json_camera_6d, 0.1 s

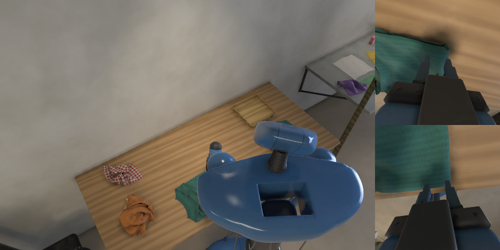R 299 432 2057, -1 66 75, 84 -40 36, 36. L 177 289 2182, 0 66 75, 85 -40 35, 35. Base. Camera 2741, -3 -64 -77
{"right": {"position": [0.299, 0.432, 2.057], "rotation": [-0.535, -0.636, 0.556, 0.845, -0.398, 0.358], "gripper": 0.036}, "left": {"position": [0.177, 0.289, 2.182], "rotation": [-0.531, -0.639, 0.556, 0.847, -0.397, 0.353], "gripper": 0.035}, "base": [0.000, 0.000, 0.000]}

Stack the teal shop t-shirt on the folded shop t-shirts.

{"right": {"position": [0.305, 0.432, 2.067], "rotation": [-0.528, -0.638, 0.560, 0.848, -0.355, 0.395], "gripper": 0.038}, "left": {"position": [0.182, 0.292, 2.190], "rotation": [-0.531, -0.638, 0.557, 0.846, -0.360, 0.394], "gripper": 0.038}, "base": [0.000, 0.000, 0.000]}
